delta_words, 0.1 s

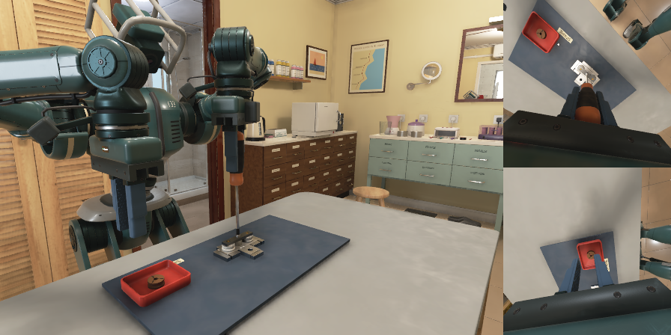R -167 155 388, 0 100 0, -75 0 67, 26. L -31 100 550, 1 100 -2, 25 1 97, 29. Base. Camera 279, 0 19 98, 100 0 0

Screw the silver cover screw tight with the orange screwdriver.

R right 0 L right 2 down 4 away 1 cw 30 close 29 B500500500
